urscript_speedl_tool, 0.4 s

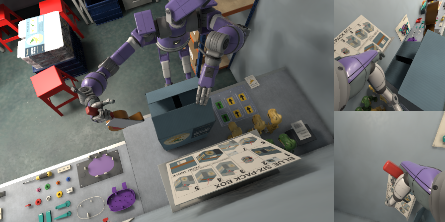R -285 683 257, 87 -49 -6, -1 9 -100, 18, tips 3 8 124, 20 42 66, 5 40 65, -9 36 68. L 104 790 396, 0 100 0, 27 0 96, 96, tips 15 36 106, 21 -129 107, 4 -130 108, -12 -131 105. Base. Camera 2097, -7 94 34, 100 8 0

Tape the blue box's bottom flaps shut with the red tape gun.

speedl(in_tool([0.003, 0.009, -0.001, -0.03, 0.00, 0.00]), a=5) # right
rq_move(211) # right
set_thumb([0.000, 0.000, 0.000]) # right
set_index([-0.003, 0.000, 0.002]) # right
set_middle([0.004, 0.000, 0.002]) # right
set_ring([0.000, 0.003, 0.000]) # right
speedl(in_tool([0.004, -0.002, 0.000, 0.00, 0.00, 0.00]), a=5) # left
rq_move(0) # left
set_thumb([0.000, 0.000, 0.000]) # left
set_index([0.000, 0.000, 0.000]) # left
set_middle([0.000, 0.000, 0.000]) # left
set_ring([0.000, 0.000, 0.000]) # left
set_base([0.000, 0.001, 0.000])
